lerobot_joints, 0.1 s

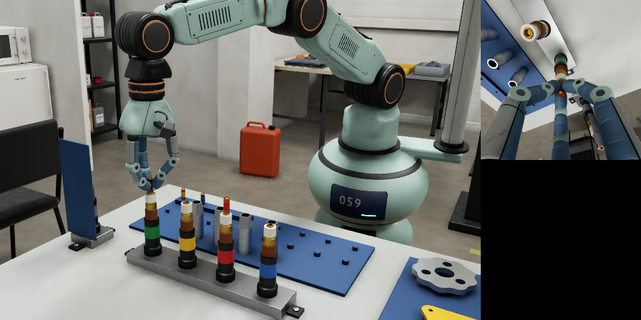R joints 27 49 47 4 77 40, 580 -301 163, 0 0 -100, 38 -93 0, 5, tips 0 -10 146, 9 6 146, -9 5 146. Torso joints 277. Base. Camera 1252 136 469, -88 -35 -32, -37 93 2
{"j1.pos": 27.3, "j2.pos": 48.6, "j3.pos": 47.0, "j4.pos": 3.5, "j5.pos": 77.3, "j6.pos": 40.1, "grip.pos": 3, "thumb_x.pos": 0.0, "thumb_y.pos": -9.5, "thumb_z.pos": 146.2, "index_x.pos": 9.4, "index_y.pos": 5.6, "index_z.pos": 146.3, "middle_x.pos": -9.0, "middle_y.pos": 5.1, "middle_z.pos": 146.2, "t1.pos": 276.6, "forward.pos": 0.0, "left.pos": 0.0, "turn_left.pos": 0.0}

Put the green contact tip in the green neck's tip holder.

{"j1.pos": 27.3, "j2.pos": 48.6, "j3.pos": 47.0, "j4.pos": 3.5, "j5.pos": 77.3, "j6.pos": 40.1, "grip.pos": 4, "thumb_x.pos": 0.0, "thumb_y.pos": -11.6, "thumb_z.pos": 146.2, "index_x.pos": 10.4, "index_y.pos": 6.7, "index_z.pos": 146.3, "middle_x.pos": -10.1, "middle_y.pos": 6.2, "middle_z.pos": 146.3, "t1.pos": 276.5, "forward.pos": -0.2, "left.pos": 0.1, "turn_left.pos": 0.0}
